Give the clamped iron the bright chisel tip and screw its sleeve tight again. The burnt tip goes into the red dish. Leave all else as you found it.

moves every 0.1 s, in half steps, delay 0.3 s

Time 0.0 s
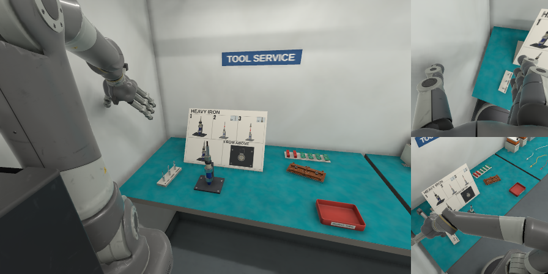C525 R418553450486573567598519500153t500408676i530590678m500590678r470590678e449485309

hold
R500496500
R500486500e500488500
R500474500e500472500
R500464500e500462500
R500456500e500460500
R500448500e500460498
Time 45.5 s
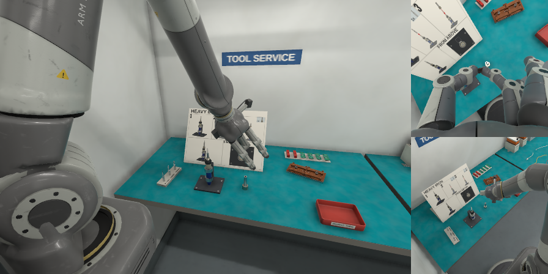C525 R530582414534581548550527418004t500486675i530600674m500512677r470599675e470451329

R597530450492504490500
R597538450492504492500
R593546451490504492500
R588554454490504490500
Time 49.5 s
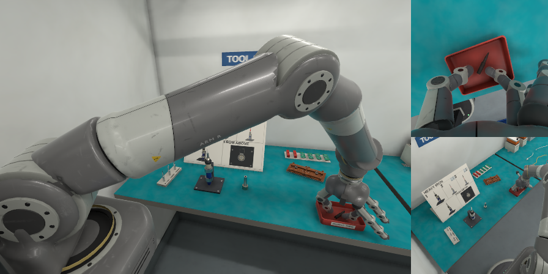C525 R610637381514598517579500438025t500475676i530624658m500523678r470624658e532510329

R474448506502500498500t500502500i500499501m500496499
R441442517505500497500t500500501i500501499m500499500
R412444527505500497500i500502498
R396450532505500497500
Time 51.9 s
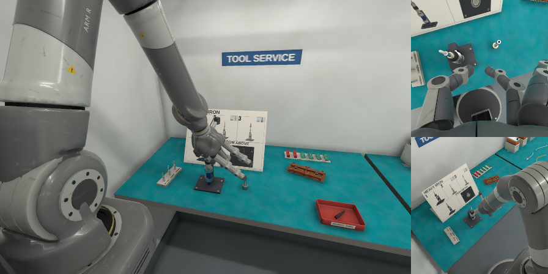C525 R504601414527589537582498443023t500476675i530622659m500522678r470624657e455454349

R386514542511484496500e439514523
R389522545511484496500e438520531
R393532546511486496500
R397540547512486494500
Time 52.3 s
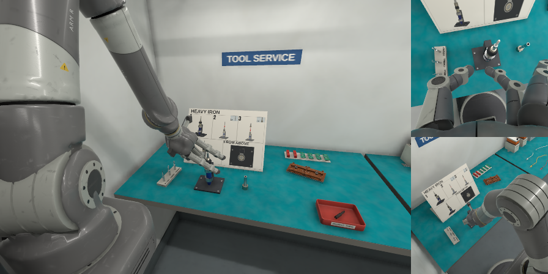C525 R479601423525585547588501452023t500476675i530622659m500522678r470624657e441454351

R412550546512488494500
R427558541509492496500
R455544529505494497500
R483518513
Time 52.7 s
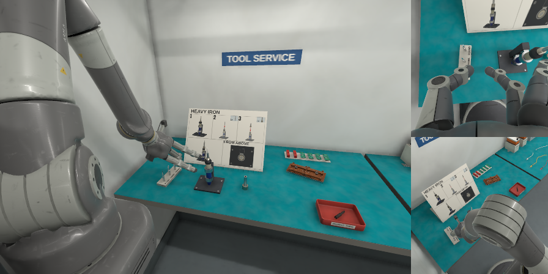C525 R455608433522580556593501462023t500476675i530622659m500522678r470624657e426461360

R500502500502500500500
hold
hold
R508516520493496511500i500502498m500499500e531506519
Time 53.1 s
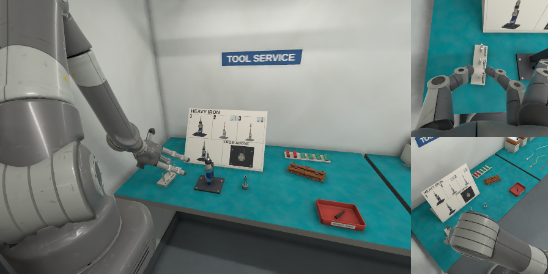C525 R444616440522577560594499466023t500476675i530622659m500522678r470624657e417470368

R518532537487490520500t500502500m500496499e567512538
R523536536487476513500t500499500m500500501e593516541
R519534525491458502500t500505499i500501499m500493498r500499501
R513532517497448497500t500500501i500505496m500501501r500500499
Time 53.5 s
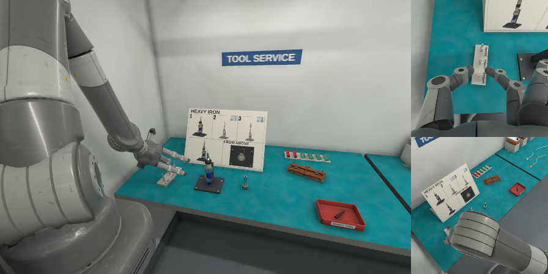C525 R444618441519578559594502467023t500476675i530622659m500522678r470624657e419471370

R511538515501442494500
R508542510504448493500t500498501i500504497m500504501
R503538503503470497500t500499500r500505496
R500526500r500505496
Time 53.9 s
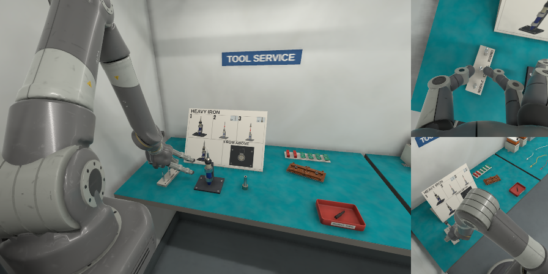C525 R448626448501583556600503493017t500478675i530621660m500518677r470624658e438475379

hold
hold
hold
R500500500
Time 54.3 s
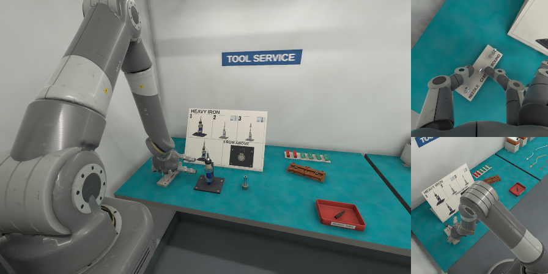C525 R448634449490582557598500518022t500476676i530624658m500522678r470623658e448482385

hold
R502500500
Rt500505500m500495500
R502500498
Rt500505500m500495500
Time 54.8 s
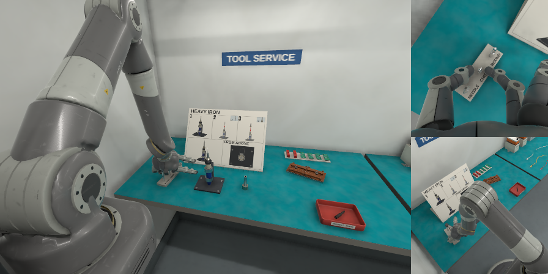C525 R449634449490582557598500518022t500476676i530624658m500522678r470625657e449482385

R500500500t500505500m500495500
Rt500505500m500495500
Rt500505500m500495500
Rt500505500m500495500
